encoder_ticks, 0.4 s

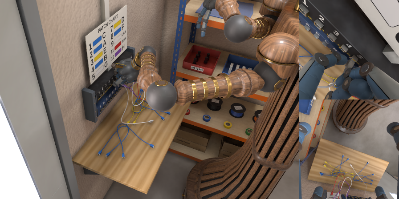R joints -73 104 57 136 -132 -113 -138, 356 -166 592, -20 15 -97, 43 90 5, 195, tips 0 -110 179, 109 0 179, 0 109 179, -109 0 179. L joints 43 91 -102 113 -131 67 79, 790 147 323, 60 -3 -80, 80 -2 61, 0, tips 0 -21 147, 19 0 179, 0 24 105, -20 0 179. Torso joints 479. Base. Camera 266 1226 1254, 22 -72 -66, -94 -34 5
1222,3230,2698,3598,545,766,476,195,0,-110,179,109,0,179,0,109,179,-109,0,179,2540,3086,886,3329,556,2806,2952,0,0,-21,147,19,0,179,0,24,105,-20,0,179,479,0,0,2048

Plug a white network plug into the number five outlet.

1223,3230,2698,3598,546,766,476,195,0,-110,179,109,0,179,0,109,179,-109,0,179,2541,3092,885,3335,587,2811,2932,0,0,-26,142,19,0,179,0,25,111,-20,0,179,479,0,0,2048
